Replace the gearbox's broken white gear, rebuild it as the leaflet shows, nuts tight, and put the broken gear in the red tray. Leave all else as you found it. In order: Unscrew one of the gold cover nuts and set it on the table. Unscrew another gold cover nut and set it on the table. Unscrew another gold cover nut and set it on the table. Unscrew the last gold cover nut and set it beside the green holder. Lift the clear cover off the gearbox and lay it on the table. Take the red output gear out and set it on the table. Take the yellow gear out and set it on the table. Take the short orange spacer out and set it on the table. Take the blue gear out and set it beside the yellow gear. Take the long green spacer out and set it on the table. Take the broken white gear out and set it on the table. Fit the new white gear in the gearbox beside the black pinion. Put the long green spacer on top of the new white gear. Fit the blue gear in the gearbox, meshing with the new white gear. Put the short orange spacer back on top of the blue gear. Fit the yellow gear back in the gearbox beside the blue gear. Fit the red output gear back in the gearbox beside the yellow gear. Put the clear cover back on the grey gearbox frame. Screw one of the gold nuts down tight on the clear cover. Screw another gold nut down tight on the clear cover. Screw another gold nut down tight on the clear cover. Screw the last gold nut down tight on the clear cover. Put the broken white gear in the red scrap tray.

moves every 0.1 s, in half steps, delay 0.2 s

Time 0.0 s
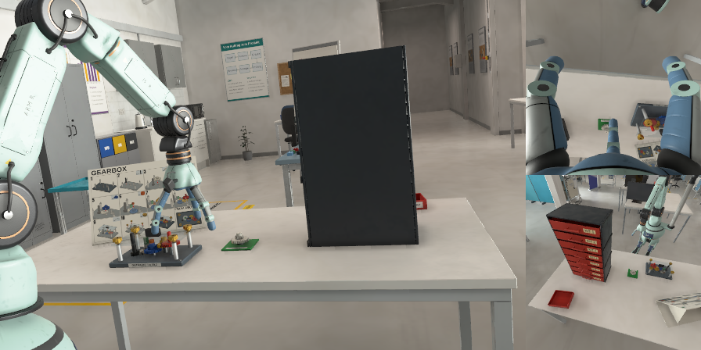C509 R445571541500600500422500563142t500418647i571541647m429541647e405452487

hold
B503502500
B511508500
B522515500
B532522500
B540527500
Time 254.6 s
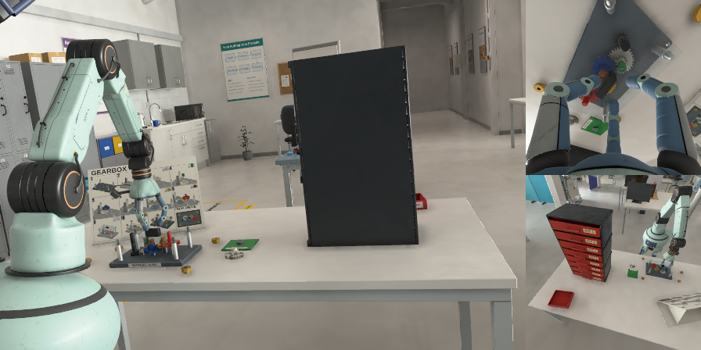C509 R397589624500600500513500599043t500470646i525515646m475515646e397465562

R424498560500426500500
R422504561500422500500
R420510562500422500500
R424522560500424500500
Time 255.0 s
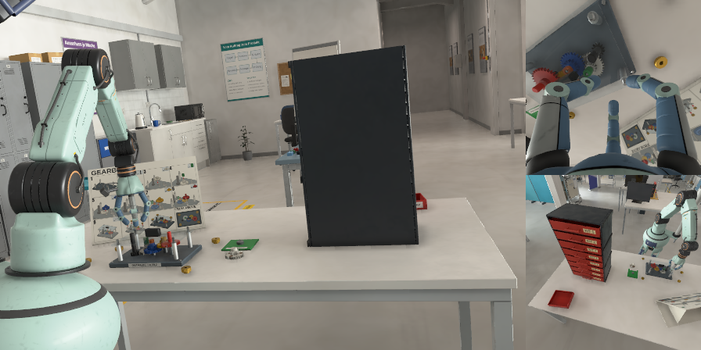C509 R382587636501600500461500592043t500470646i526515646m474515646e390469568

R432538555501426502500
R449552543501430502500
R466560529501438502500
R479558516501450502500
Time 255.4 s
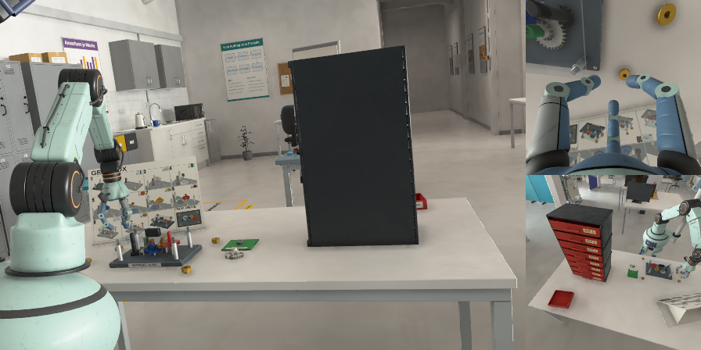C509 R365594649500600500417501555043t500470646i526515646m474515646e381480577

R489548509500462500500
R495534503502474499500
R498520501503486501500
R500510500501492502500
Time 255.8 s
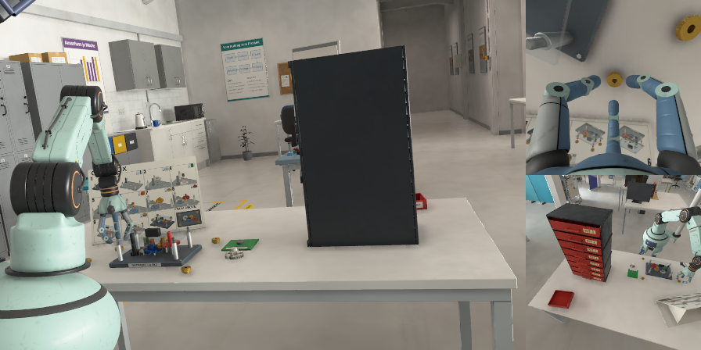C509 R361606652501600500402501521043t500470646i526515646m474515646e377492584

hold
hold
hold
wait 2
R499510498t500503499i497498499m503498499
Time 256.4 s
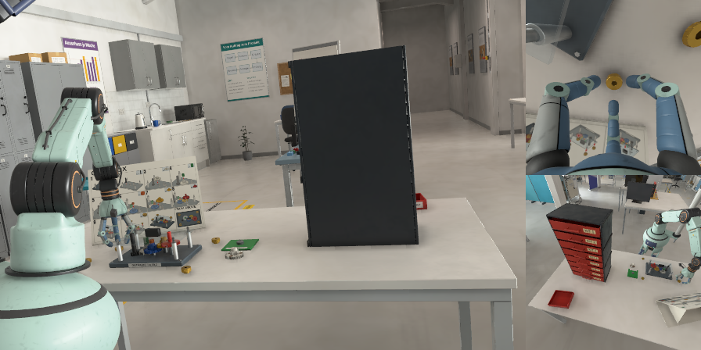C509 R361607652500600500402500517043t500470646i526515646m474515646e377492584

R499520498t500512496i486492495m514492495
R499524498t500505499i494497499m505497499
R500520500t500512495i485491493m515491493
R500514500t500494502i507504503m493504503
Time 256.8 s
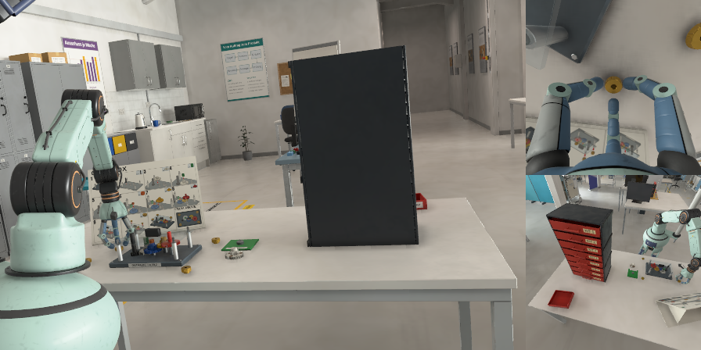C509 R361611652500600500402500517025t500478644i517510644m483510643e377494585

R500508500t500492503i509505504
Rt500490504i511507505m489506505
Rt500496502i505503502m495503502
Rt500499500i501500500m499501500
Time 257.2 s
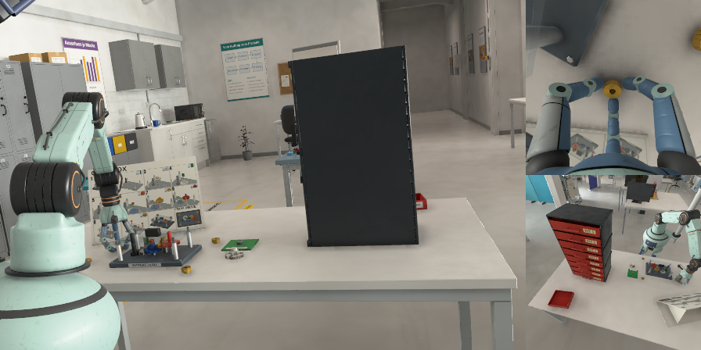C509 R361613652500600500402500517036t500473646i522513646m478513646e377495586

hold
Rt500506500i494497500m505497500
Rt500505500i495497500m504497500
Rt500505500i495497500m504497500
Rt500506500i495497500m505497500
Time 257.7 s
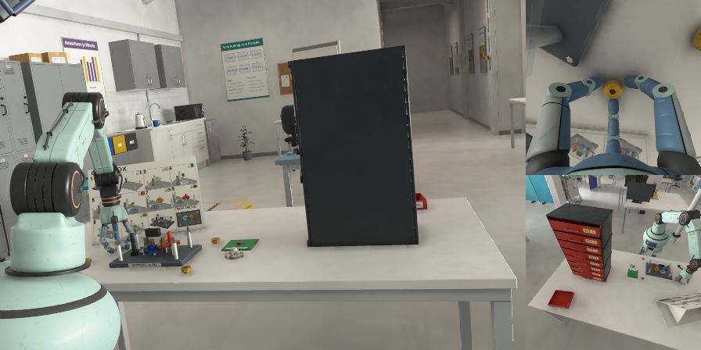C509 R361613652500600500402500518036t500474647i522513647m477513647e377495586

hold
Rt500503499i495497498m504498499
Rt500507497i489494495m510495496
R500496500t500511495i485491492m514492493
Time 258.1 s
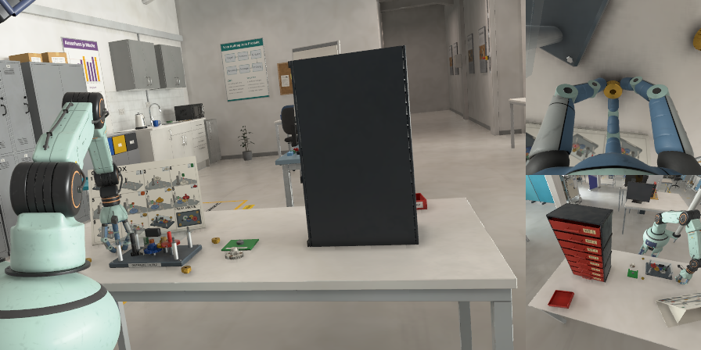C509 R361613652500600500402500518025t500480647i517510647m482510647e377495586

R500490500499496498500t500511495m514492493
R500476500499478498500i487493493m512493493
R502460499500456500500t500509496i488493494m511493494
R504442495500432500500i489493494
